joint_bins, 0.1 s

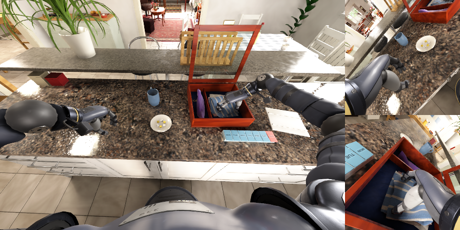R joints 67 60 -77 67 122 -74 -88, 539 -374 28, 1 4 -100, 10 99 4, 88, tips 15 -9 123, 24 94 126, 6 93 126, -10 40 66, -22 39 60. L joints 86 80 -85 142 66 -63 44, 397 223 153, 0 0 -100, -91 42 0, 30, tips 15 -24 124, 24 -69 125, 7 -69 125, -10 -40 66, -22 -39 60. Torso joints 753. Base. Head -6 52. Camera 124 -7 548, 62 -6 -78, -10 -100 0

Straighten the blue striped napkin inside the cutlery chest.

128 128 128 128 128 128 128 164 128 135 128 128 125 128 128 125 128 128 128 127 128 128 127 128 128 128 128 128 128 128 79 128 128 128 128 128 128 128 128 128 128 128 128 128 128 128 128 128 128 128 128 128
